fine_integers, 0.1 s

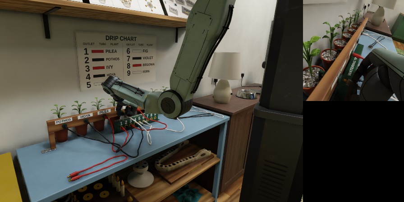R 608 -162 879, 34 -10 -93, -27 -96 0, 0, tips 25 41 128, 25 67 131, 8 54 76, -13 52 67. Base. Camera -109 573 1263, 56 -78 -28, -81 -59 1
60759,-16216,87919,30128,-4074,5573,21,2472,4140,12847,2450,6726,13082,804,5416,7552,-1339,5230,6681,0,0,0

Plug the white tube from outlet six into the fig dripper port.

60778,-16200,87907,30180,-4021,5498,0,2635,4991,12483,2554,6003,12676,806,5415,7565,-1338,5238,6683,1,1,0
